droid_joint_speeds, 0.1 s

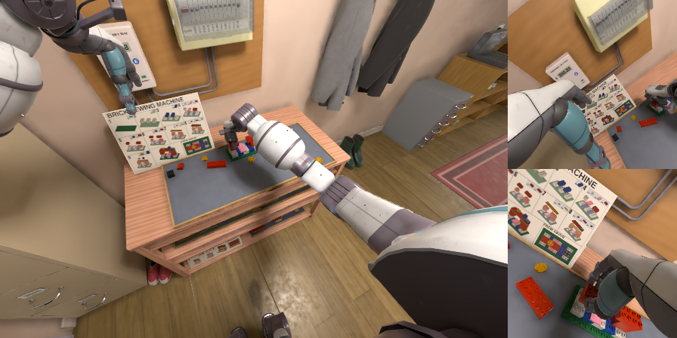R joints 51 24 -34 87 24 -69 25, 821 -145 865, 2 2 -100, 99 12 2, 25, tips 21 36 153, 34 82 154, 9 81 153. L joints 87 39 -49 115 52 -105 55, 685 130 1248, 0 0 -100, -100 0 0, 119, tips 22 14 152, 30 -130 154, 6 -130 154. Torso joints 528. Camera 145 -24 1498, 59 -21 -78, -33 -94 0

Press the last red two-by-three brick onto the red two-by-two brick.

[0.03, 0.01, 0.01, 0.06, 0.02, -0.08, 0.01, 0.92, -0.008, -0.081, 0.035, 0.006, 0.045, 0.015, 0.005, 0.036, 0.012, 0.01, 0.00, 0.00, 0.00, 0.00, 0.00, 0.00, 0.00, 0.000, 0.000, 0.000, 0.000, 0.000, 0.000, 0.000, 0.000, 0.000, -0.002]
